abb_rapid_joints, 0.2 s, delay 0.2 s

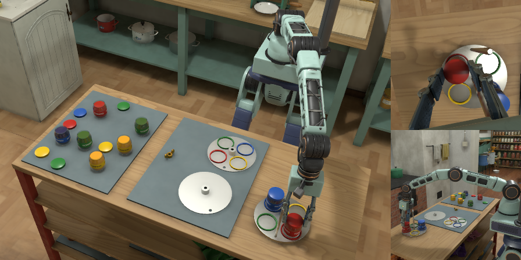R joints -20 70 3 42 -5 59 13, 718 253 890, 17 3 -99, 17 -98 0, 53. Torso joints 397. Base. Camera 1589 257 1999, -68 -28 -68, -41 91 3
MoveAbsJ [-19.9,69.5,2.9,42.5,-5.4,58.5,13.0], vmax, fine, tool0;
g_MoveTo 52.8;
Set_torso [396.7];
Set_base [0.0,0.0,0.0];

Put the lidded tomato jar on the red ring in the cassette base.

MoveAbsJ [-19.9,69.7,2.9,42.4,-5.4,58.3,13.0], vmax, fine, tool0;
g_MoveTo 67.0;
